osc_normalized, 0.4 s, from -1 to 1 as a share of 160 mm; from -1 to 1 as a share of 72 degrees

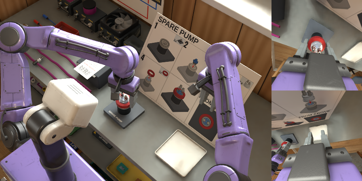R 532 -110 191, 0 0 -100, 0 -100 0, 30. L 412 146 77, 0 0 -100, 29 -96 0, 59. Base. Camera -89 -376 1076, 44 41 -79, 70 -72 2

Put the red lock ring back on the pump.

[0.000, 0.000, 0.000, 0.000, 0.000, 0.000, 0.37, -0.001, 0.001, 0.007, 0.001, 0.001, -0.046, -0.03, 0.000, 0.000, 0.000]
